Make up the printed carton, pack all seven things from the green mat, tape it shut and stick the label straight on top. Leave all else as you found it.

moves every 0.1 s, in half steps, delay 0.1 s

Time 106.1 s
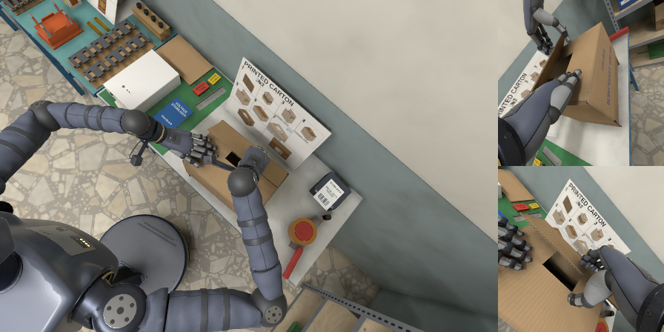C573 R523709307499600499545502589062t515508624i521585625m504584625r488586621l472588609e534681211 L473725321511599500402511514029t556396574i527357597m505348603r482355598l460377585e371705342

R493554491e498514486 L493502491499496510500
R495546493m501500501 L493494495499496506500
R497544494 L500486502500498500500m500514513l499497497
R497542496i500498501m500502502 L517488518501498492500m501513512l498493493
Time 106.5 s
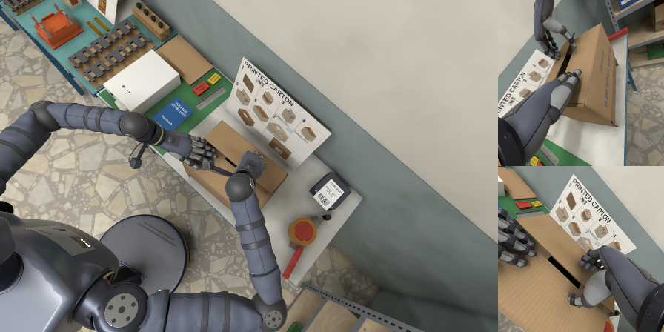C573 R522713306499600501545499589059t515508624i522582625m504582624r488586621l472588609e533682208 L472724318509600498401509513028t556396574i527357597m501349604r482355598l462384593e371705342

R500540498488500504500m500504502 L533492532500498484500l497492491
Ri500497501 L539504535501498480500m501510509r499499499l495488487
L541514533503498481500l494486484
R495534493i500489501m501493502 L529524522
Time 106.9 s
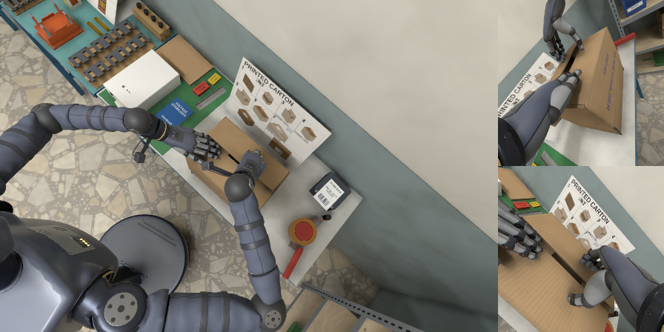C573 R522713307501600502546498589071t515508624i521593625m503596625r488586621l472588609e533682208 L478726324521598496403521512027t556396574i527357597m506351607r484358600l462385594e371708340

R495526491i501486500m502487501 L518530512503498495500m498508507r498496496l495487483
R502508486487500508500i501483500m503482500 L513526504m498507506r498496496l495488484
R513488476489508506500i501482500m503479500 L510518503m497507508r499498498l495490485
R540478452493524505500i500485500m501482499 L510514503l496492487
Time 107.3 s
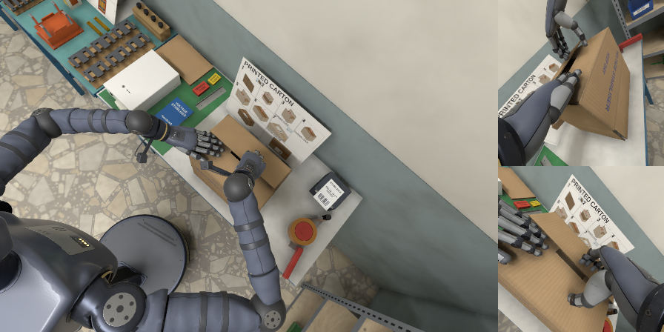C573 R522710305500600500549500587063t515508624i522584625m505587626r488586621l472588609e533681207 L480729325527596497404527512029t556396574i527357597m505347603r482353596l460377585e369711339

R563476429496538503500i499490500m500488499 Lm498508509r501502502l497494489
R573474415498546500500i499500500 Lm498508508l499497494
R571472417500546500500i500508500m499505500 L502512498l501502503
R558476435502538500500i500509500m499509500 Lm501506506l502504505
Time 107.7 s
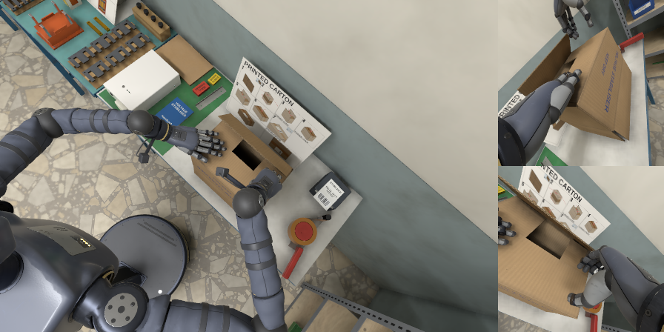C573 R536704287499600500574501568054t515508624i521579625m505577625r488586621l472588609e532676193 L481729325527596498404527512029t556396574i527357597m501348604r483355598l458374580e369711339

R542484456500528498500 Lm502507507
R525494476i500503500m500505500 Lm502507507l501501501
R509498495500504500500 Lm502507507l501500500
Lm502507507l500500499
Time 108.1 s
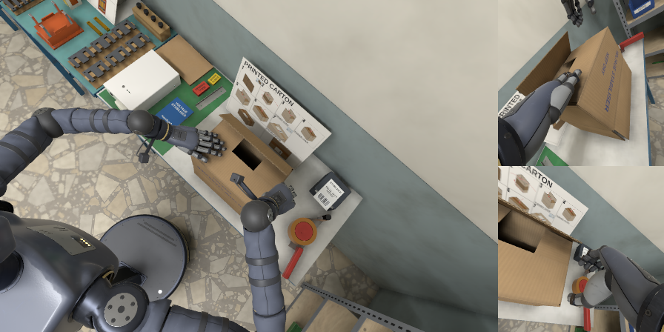C573 R542702281500600500582500558062t515508624i521585625m504585625r488586621l472588609e531674188 L481729325526596498404526512029t556396574i527357597m503347603r483355598l461379588e370711339

R502502502 Lm502507507l500500499
Ll500500499
Lm502507506l499497496
R504504501
R506504501
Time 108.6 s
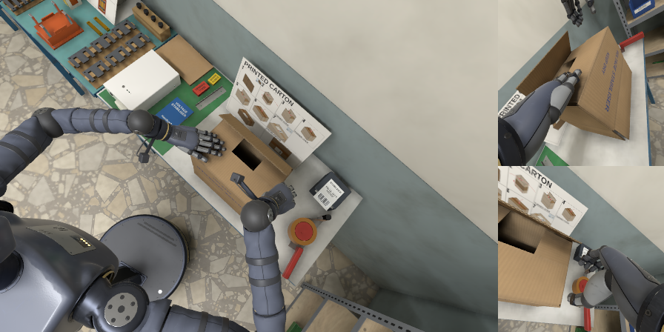C573 R542702281500600501582500558062t515508624i521585625m504586625r488586621l472588609e531674188 L481729326526596498404526511029t556396574i527357597m504347602r483355598l461381590e369711339

Lm501508508
hold
R502502500
hold
R502496500 L500508500499502510500
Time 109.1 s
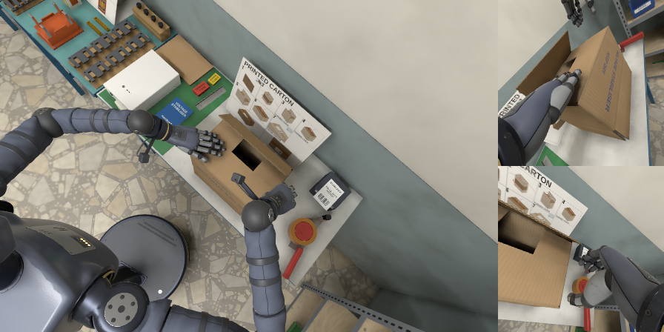C573 R542702281500600500582500558062t515508624i521585625m504586625r488586621l472588609e531674188 L481729326526597498404526511029t556396574i527357597m505348602r483355598l461380589e370711339

R502482502 L498500502500504512500
R503470508500498500500 L497490505502506512500
R505466518500494498500 L495484505502508514500m499507508
R508470539503488495500 L490482503500506516500
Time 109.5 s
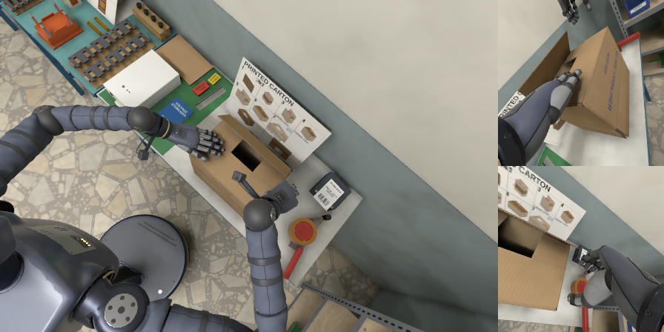C573 R542697282500600501581500559062t515508624i521585625m504586625r488586621l472588609e531674190 L480727326522597497404523515027t556396574i527357597m507351606r483355598l461380589e370709340

R512476571507478493500 L486484502500504516500m498504504
R513484591509472493500e511506563 L484492498502502516500m498502502
R512490597509470491500e509508561 L485496496502500516500m498501502
R499496591507470491500e506506558 L487502496502498514500m498501501
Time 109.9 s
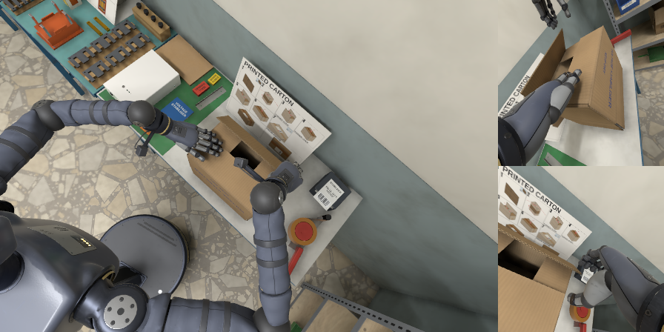C573 R546692300505600507567491573062t515508624i521585625m504586625r488586621l472588609e534676204 L477723326511599498402511518029t556396574i527357597m505348604r483355598l461380589e373703342

R476508576505474495500e502510556 L492510497501500510500
R458516560504480497500 L494516499501500506500m499503503
R448524548500482500500 L496522501501500506500
R448530534496486503500 L496526501m500502502
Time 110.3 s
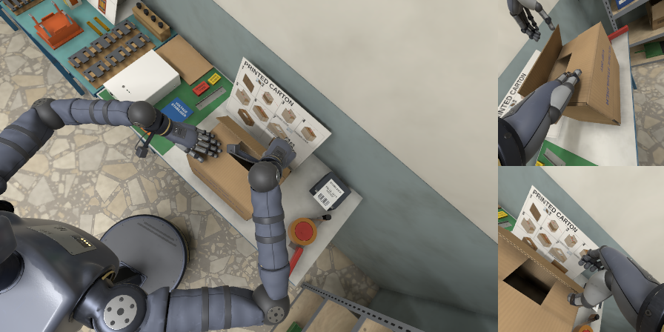C573 R539694314506599510555489583062t515508624i521585625m504586625r488586621l472588609e534678213 L476724325508600499402508518029t556396574i527357597m503347602r483355598l461380589e373702342

R456536514493492505500 L498526500m501507508
R467540497491496505500 Lm501505505
R478540485489498508500 L500520500m501508508
R483542480489500508500 Lm501508508
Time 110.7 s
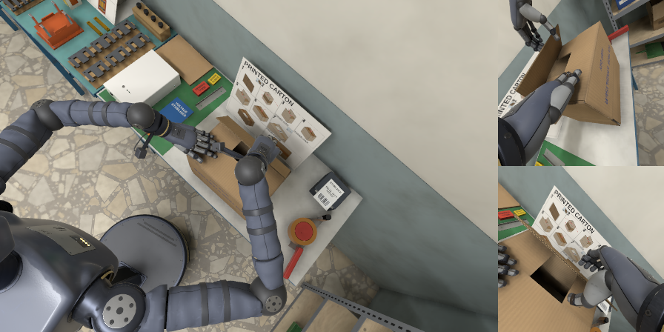C573 R529703315502600503550497586062t515508624i521585625m504586625r488586621l472588609e533681217 L475726325510599499402510518031t556396574i527356596m503344599r483355597l461380588e372704342

R485544482489500508500 Lm502509508
R488546486491500505500 L498514502i500501501
R490548487494500503500 L500510502499500510500m502508507
R492548489496500503500 L500504502m502506505r499501501
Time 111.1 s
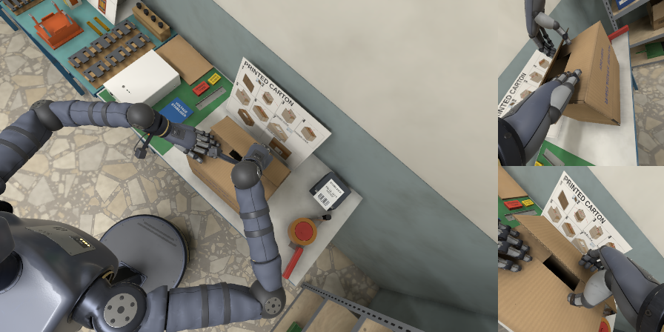C573 R526711311498600498550503586063t515508624i521586625m504586625r488586621l472588609e533683215 L475726325510600499402510518031t556396574i527356596m504344598r483354597l461380588e372703342

R495546493 L500500500499500506500m502508508
R497544494m500499501 L500496502i500502502r499502502
Lm502509510l498494493
R500538498 Li500502502l497493491
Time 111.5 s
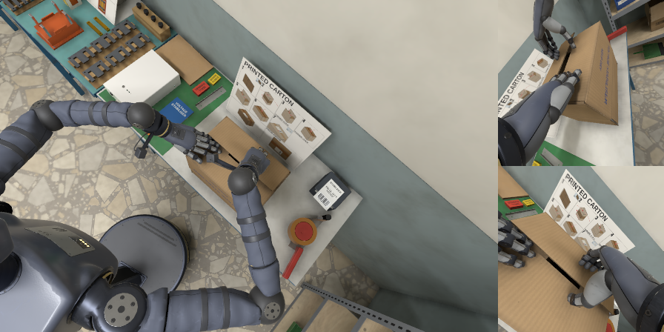C573 R525714310500600501550499586062t515508624i521585625m504585624r488586621l472588609e533684212 L475725324507600497402508518031t556396574i527356596m504344597r482354596l462384593e373703342

Li500502503m503509511r500502503l497492489
Rm500500502 Ll496491488
R502536498 L503500504m503510512r500503503l496491487
R502534498i500500501 L500498500m503512512r500502502l496491486
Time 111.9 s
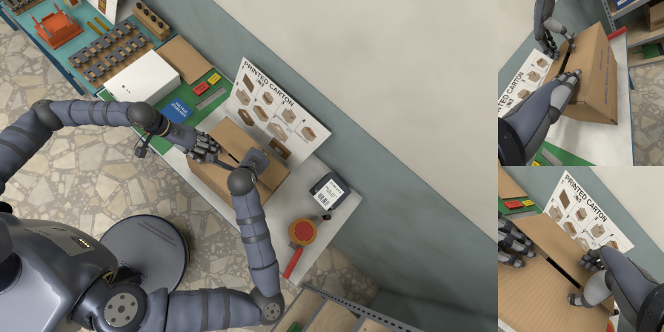C573 R525714310500600502551498586062t515508624i521585625m504585624r488586621l472588609e533684212 L475725324507600497402508518031t556396574i527356597m504344598r482354597l462383592e373703342

R502532498 L495498497m503509510r500502503l496490486
R502530498 L493496493i500501502m503510511r500503503l496490485
R502530498i500501501m500502502 L490494489r500503503l496491487
R502534500e501498508 L492492489i501501501m504510511l497492489
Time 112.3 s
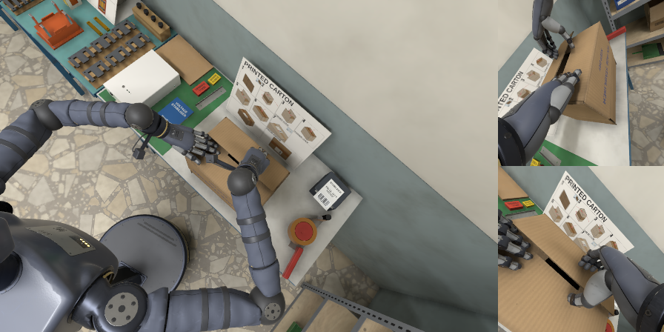C573 R525713310500600502550499586059t515508624i521582625m504582625r488586621l472588609e533684212 L473725323506600497402507517031t556396574i526356597m503344599r482355597l460381587e372703342

R502540500i500504501m500505502 L493492491i501501501m504511512r501503503l498491488
R504520501m500504502 L493498493i500500499m503509510r501500500l501499500
R502522498i500503500 L495500493i500499499m502508508r500498498l502502505
Lr500498498
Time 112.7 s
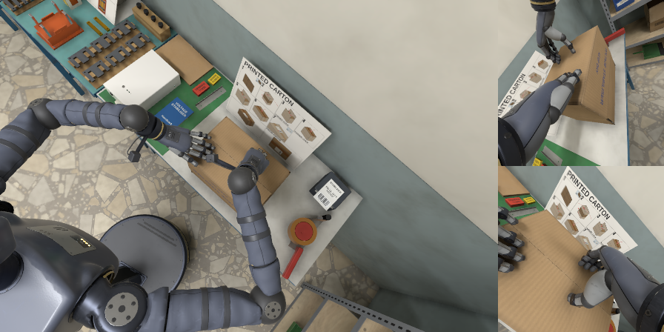C573 R525715310499600499550501586062t515508624i521585626m504585626r488586621l472588609e533684212 L471723321508600499402508517027t556396574i527357597m505351607r482356599l459374579e371703343

Lm501504504l501502504
Lm501503502l501502503
Rm500504501 Li500500499m501502502l500502503
L504504501500500502500m501502501l500501502
